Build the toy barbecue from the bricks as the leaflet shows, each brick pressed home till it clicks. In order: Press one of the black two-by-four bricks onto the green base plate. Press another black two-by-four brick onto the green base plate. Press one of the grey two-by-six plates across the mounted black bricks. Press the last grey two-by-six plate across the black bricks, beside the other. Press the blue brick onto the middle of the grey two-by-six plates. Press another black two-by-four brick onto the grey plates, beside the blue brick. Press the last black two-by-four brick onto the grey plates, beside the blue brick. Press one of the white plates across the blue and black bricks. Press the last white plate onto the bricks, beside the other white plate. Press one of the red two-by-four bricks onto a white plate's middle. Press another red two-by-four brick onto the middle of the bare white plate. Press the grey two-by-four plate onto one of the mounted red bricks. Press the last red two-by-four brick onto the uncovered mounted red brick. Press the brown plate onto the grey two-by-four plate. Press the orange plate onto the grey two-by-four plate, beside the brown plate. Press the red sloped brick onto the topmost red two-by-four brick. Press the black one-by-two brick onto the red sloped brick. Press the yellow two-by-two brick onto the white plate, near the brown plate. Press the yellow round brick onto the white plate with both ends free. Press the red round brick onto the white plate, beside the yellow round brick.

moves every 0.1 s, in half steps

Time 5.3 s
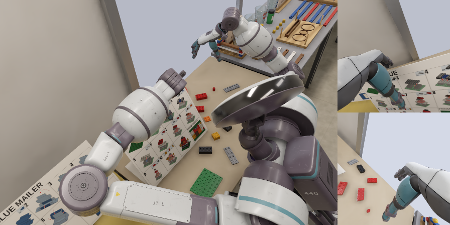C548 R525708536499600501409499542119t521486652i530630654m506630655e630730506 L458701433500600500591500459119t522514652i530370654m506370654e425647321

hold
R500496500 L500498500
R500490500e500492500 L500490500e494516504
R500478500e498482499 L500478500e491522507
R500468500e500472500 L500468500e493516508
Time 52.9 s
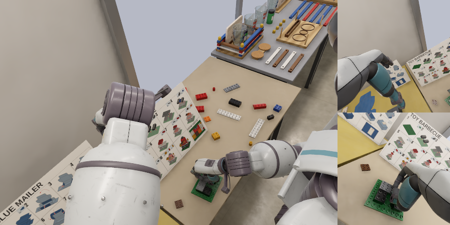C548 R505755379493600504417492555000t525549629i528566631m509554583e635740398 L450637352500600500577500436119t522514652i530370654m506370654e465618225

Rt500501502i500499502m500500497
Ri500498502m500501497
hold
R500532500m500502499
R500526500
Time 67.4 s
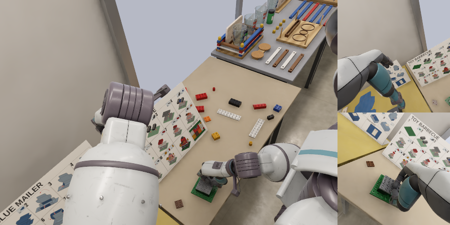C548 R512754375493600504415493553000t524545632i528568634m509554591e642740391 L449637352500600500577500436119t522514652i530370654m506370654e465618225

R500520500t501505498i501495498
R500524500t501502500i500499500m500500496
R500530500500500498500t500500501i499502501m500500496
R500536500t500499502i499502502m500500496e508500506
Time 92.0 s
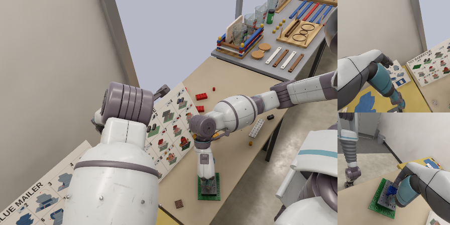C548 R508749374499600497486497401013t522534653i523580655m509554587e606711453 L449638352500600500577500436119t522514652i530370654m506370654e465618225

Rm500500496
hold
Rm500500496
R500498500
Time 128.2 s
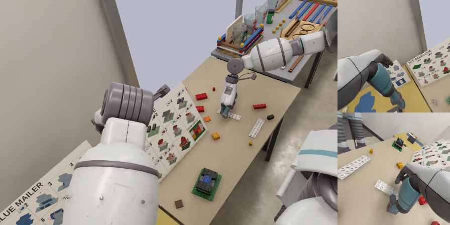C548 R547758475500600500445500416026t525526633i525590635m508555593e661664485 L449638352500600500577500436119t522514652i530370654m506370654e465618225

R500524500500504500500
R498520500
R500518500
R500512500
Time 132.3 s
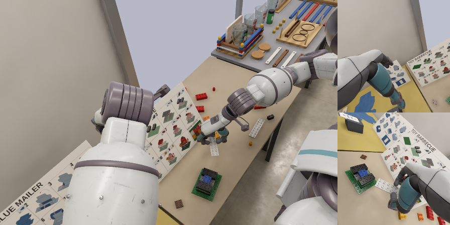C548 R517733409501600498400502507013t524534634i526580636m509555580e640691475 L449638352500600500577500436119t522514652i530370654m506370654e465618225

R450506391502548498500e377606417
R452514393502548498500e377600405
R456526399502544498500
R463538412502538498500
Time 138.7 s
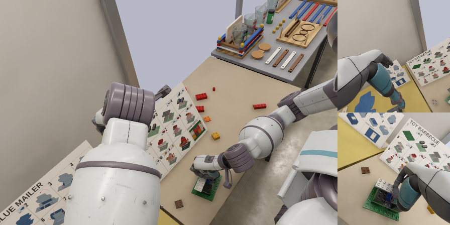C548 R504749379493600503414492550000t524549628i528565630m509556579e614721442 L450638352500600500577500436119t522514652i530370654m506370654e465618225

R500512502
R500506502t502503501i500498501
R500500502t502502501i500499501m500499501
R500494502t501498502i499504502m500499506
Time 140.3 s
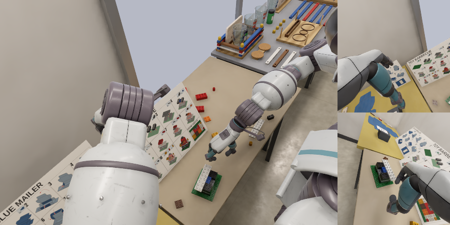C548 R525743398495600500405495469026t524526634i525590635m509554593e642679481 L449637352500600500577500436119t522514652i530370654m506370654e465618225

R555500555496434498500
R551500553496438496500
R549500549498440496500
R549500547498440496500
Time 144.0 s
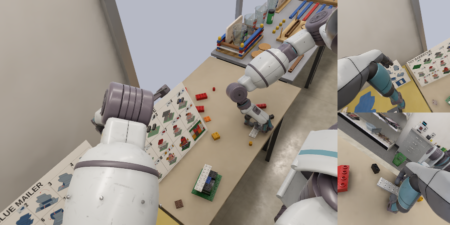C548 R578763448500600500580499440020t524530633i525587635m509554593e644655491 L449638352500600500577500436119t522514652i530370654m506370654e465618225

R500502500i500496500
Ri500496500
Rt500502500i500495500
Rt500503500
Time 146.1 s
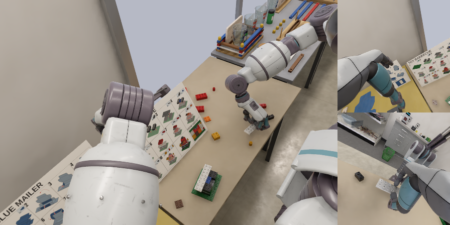C548 R571747441501600499559499419013t524534634i526580635m509555581e647650492 L449637352500600500577500436119t522514652i530370654m506370654e465618225

R449432445494568498500e522486499
R447460443494568498500e518496497
R447484443494570500500e516508495
R447496443494570502500e520508495
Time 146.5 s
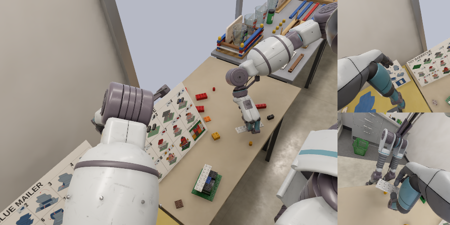C548 R561737429502600496515496401013t524534634i526580635m509556580e650648492 L449637352500600500577500436119t522514652i530370654m506370654e465618225

R449502443494570502500e522508495
R449500443494570504500e520508493
R449502445494570504500e518510493
R453504445494568504500e514510495
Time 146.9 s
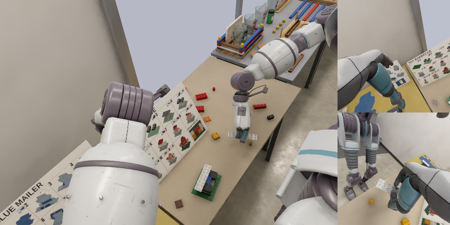C548 R551737418499600493468493406013t524534634i526580635m509556580e653650491 L449637352500600500577500436119t522514652i530370654m506370654e465618225

R455502447496564504500e508514494
R455500449496560506500e511532489
R459500451498554506500e517556481
R463502454498552506500e520576471
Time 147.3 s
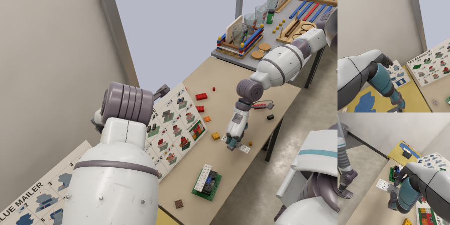C548 R541738408494599491433490427013t524534634i526580635m509556580e654656489 L449638352500600500577500436119t522514652i530370654m506370654e465618225

R465500456498552506500e514580469
R461500454498554506500e504588464
R457502451500558506500
R451502447500562506500
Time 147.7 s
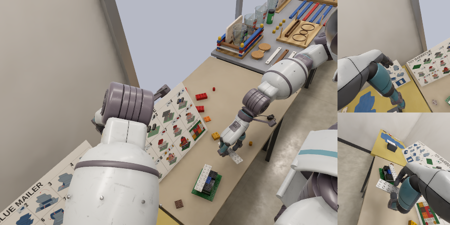C548 R534738399490599492411487456013t524534634i526580635m509556580e654674482 L450637352500600500577500436119t522514652i530370654m506370654e465618225

R449502441502566508500
R448500439502570508500
R448498439504572508500
R448500439504570508500e426650367
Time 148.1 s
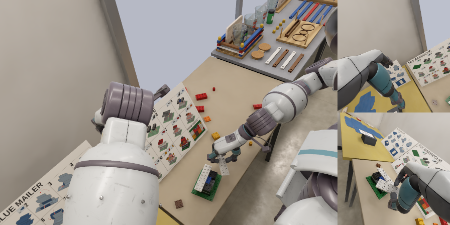C548 R523738388484599498401484500013t524534634i526580635m509556580e646702464 L449637352500600500577500436119t522514652i530370654m506370654e465618225

R448502439504568506500e416636357
R453514445504562506500e422614357
R461524452504554504500e438588370
R474540466504538502500
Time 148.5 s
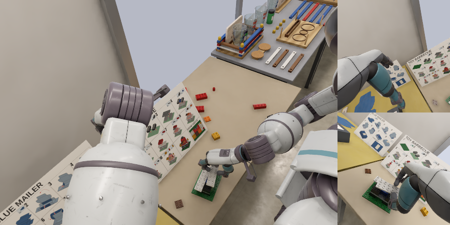C548 R514740378481598505411481541013t524534634i526580635m509556580e632725438 L449638352500600500577500436119t522514652i530370654m506370654e465618225

R485542481504522502500
R496538492
R498522498
hold
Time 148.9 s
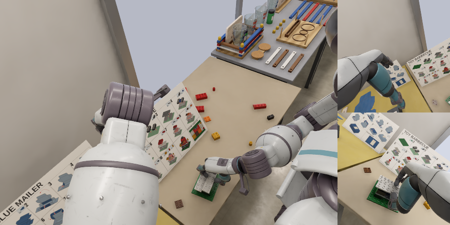C548 R512746376481598509415479549013t524534634i526580635m509556580e631729430 L449637352500600500577500436119t522514652i530370654m506370654e465618225

hold
hold
hold
hold
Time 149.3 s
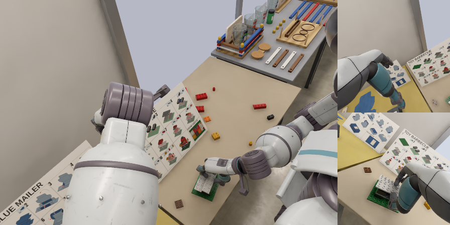C548 R512747376481598509415479549013t524534634i526580635m509556580e631729430 L449638352500600500577500436119t522514652i530370654m506370654e465618225

R500504498494498502500
R496506498488498505500
hold
R498504500496498502500
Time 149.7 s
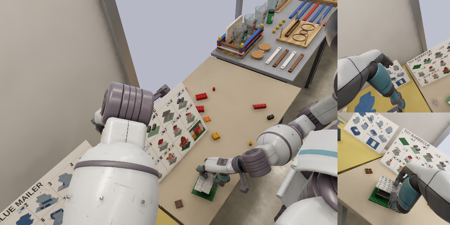C548 R511748375479598503415480549013t524534634i526580635m509556580e633729431 L449638352500600500577500436119t522514652i530370654m506370654e465618225

R500504500
R500506500
R500504500
R500506500
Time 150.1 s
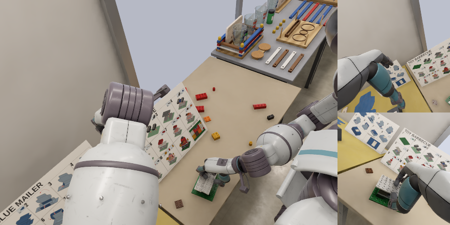C548 R511748375479598503415480548013t524534633i526580635m509556580e634729431 L449638352500600500577500436119t522514652i530370654m506370654e465618225

hold
hold
R500500500t500502499i500496498m500500499e496498506
R500498500t500501500i500499500
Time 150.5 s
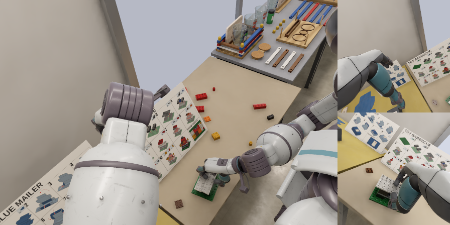C548 R511749375479598503415480548013t524534633i526580635m509556579e633728432 L449638352500600500577500436119t522514652i530370654m506370654e465618225

Rt500499500i500501500m500500501
Rm500500501
R500498500t500498500i500502500
R500496500t500497500i500504500m500499503
R500492500t500495500i499506500m500499507
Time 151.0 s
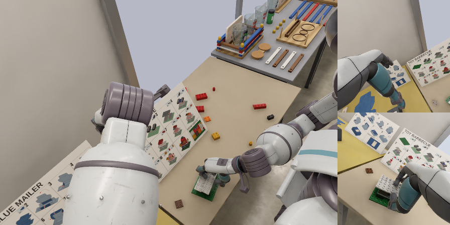C548 R511748375479598503415480548016t524532633i526582635m509556580e633728432 L449637352500600500577500436119t522514652i530370654m506370654e465618225

R500488500t500502500i500498500m500499513
R500484500t500505500i500495500
R500484500t500505500m500500506
R500488500500500496500t500504500i501495500
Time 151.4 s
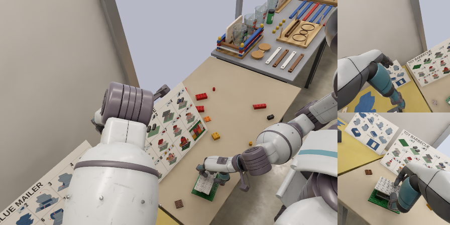C548 R511745375479598503415480548013t524534633i526580635m509554593e632728432 L449638352500600500577500436119t522514652i530370654m506370654e465618225

R500496502500500492500i501495500
R500500502501500490500i501495500
R500502502501500488500t499502500i500495500
R500502502501500488500t499503500i500495500
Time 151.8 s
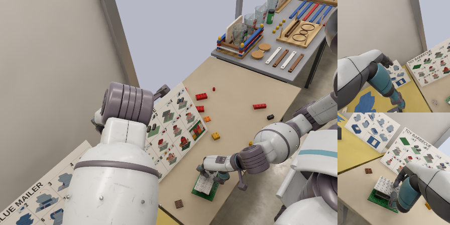C548 R512745376485599503414485548007t524537634i527574635m509554593e629729431 L449638352500600500577500436119t522514652i530370654m506370654e465618225

R500500502501500488500t500504500
R500500502501502488500t500504500
R500502502501502490500t500505500
R500506500500500494500t500505500
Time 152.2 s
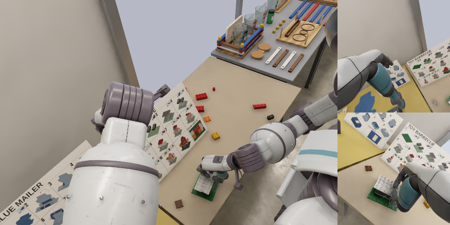C548 R512745376493600503413492549001t524541634i527571635m509554593e625729430 L449638352500600500577500436119t522514652i530370654m506370654e465618225

R502508500t500500499e498496506
R502512500t501502499i501497499m500500499
R500516502t500501500i500499500m499500500
R500518500t500501500i500499500
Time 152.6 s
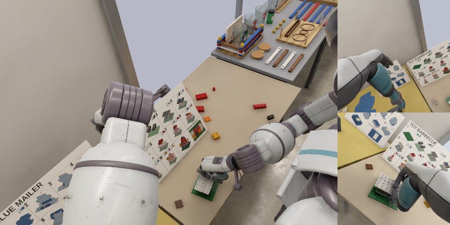C548 R512747376493600504413492549000t524544633i528569634m509554592e625729431 L449638352500600500577500436119t522514652i530370654m506370654e465618225

R500520500t500503499i500498499m500500498
R500526500t500503499m501499496
R500530500500500498500i500498500
R500534502t501503500i500498501m500500496
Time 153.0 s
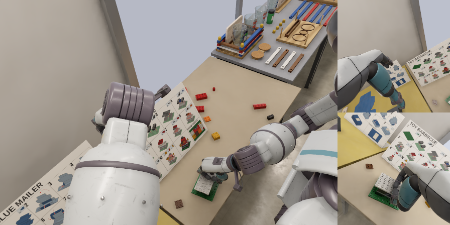C548 R512748376493600503413492549000t524547630i528567632m509554589e626729430 L450638352500600500577500436119t522514652i530370654m506370654e465618225

R500536502t501503500i500498501m500500496
R502540502m500500496
R502546502m500500496
Rt501502502i500498502m500500496
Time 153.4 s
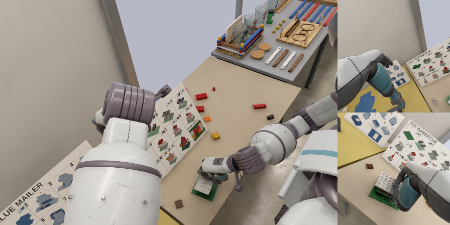C548 R512749376492600503413491549000t524549628i528566631m509554585e627729430 L450638352500600500577500436119t522514652i530370654m506370654e465618225

Rt501503501i500497501m500500496
Rt502505501i501495501m500500496
Rm500501497
Rt502506501i501495501
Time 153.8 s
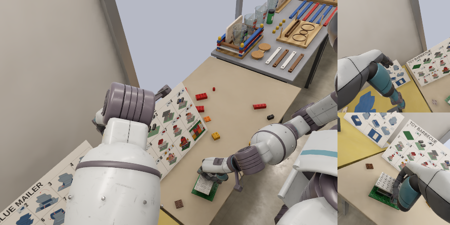C548 R512749376492600503413491549000t524549628i529566630m509555579e627729430 L450638352500600500577500436119t522514652i530370654m506370654e465618225

R500540502m500502499
R500534502
R500526502e500498504
R500520502e498498506
R498512502t501504500i500496500e496498504
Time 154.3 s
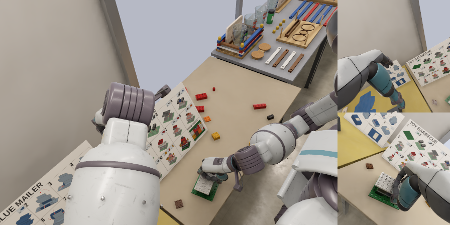C548 R512749376493600503413492549000t524549629i529566631m509556579e626729431 L450638352500600500577500436119t522514652i530370654m506370654e465618225

R500506502t501503500e496498500
R500500502t501502500i500498500m500499501
R500492502t500498502i499503502m500499506
R500484500t500493503i498508503m500497510
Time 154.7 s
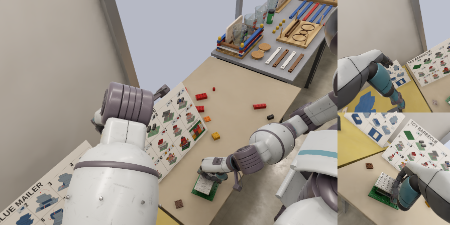C548 R512748376494600503413493549000t524549631i529566633m509555580e626729431 L449637352500600500577500436119t522514652i530370654m506370654e465618225

R500476500t500492503i498510503m500500509
R500472498m500501508
R500472500m500501505
R500478498
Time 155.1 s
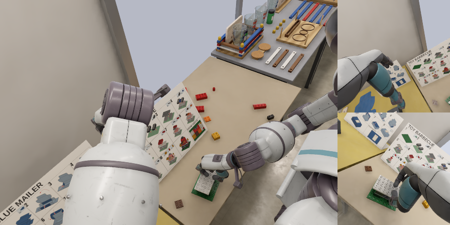C548 R512743376493600503413493549003t524542633i527575635m509555590e623729430 L449637352500600500577500436119t522514652i530370654m506370654e465618225

hold
R500498500
hold
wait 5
R502502498
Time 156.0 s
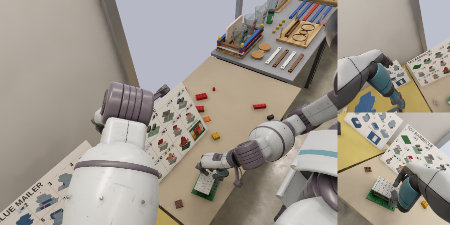C548 R512741376494600504413493549004t524541634i527576636m509555592e623729430 L449637352500600500577500436119t522514652i530370654m506370654e465618225

hold
R500502500
hold
R500502500
Rt500496505i498505507
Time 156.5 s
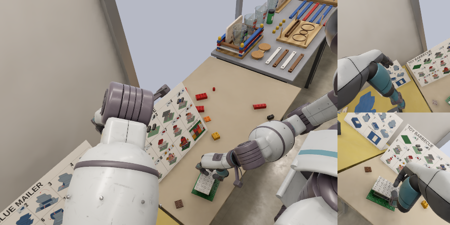C548 R512741376494600504413493549004t524541634i527576636m509555592e623729430 L449637352500600500577500436119t522514652i530370654m506370654e465618225

Rt500482516i496522517
Rt501462520i495541518
Rt499457514i497542510
Rt499466504
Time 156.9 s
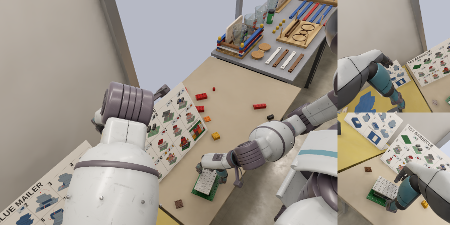C548 R512741376494600504413493549058t525506654i521616656m509555592e623729430 L449637352500600500577500436119t522514652i530370654m506370654e465618225

Rt497480497i501514497
hold
Ri500504499
hold
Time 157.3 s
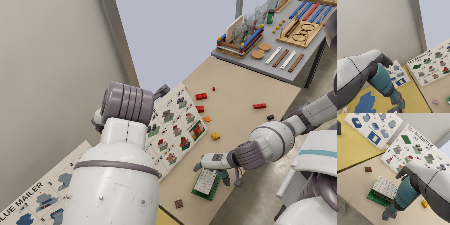C548 R512741376494600504413493549085t522487652i522629653m509555592e623729430 L449637352500600500577500436119t522514652i530370654m506370654e465618225

hold
R506490498t500508502i500491502e496496506
R514480495500498500500t500512502i500488502
R539478488500496500500t500514501i500490501
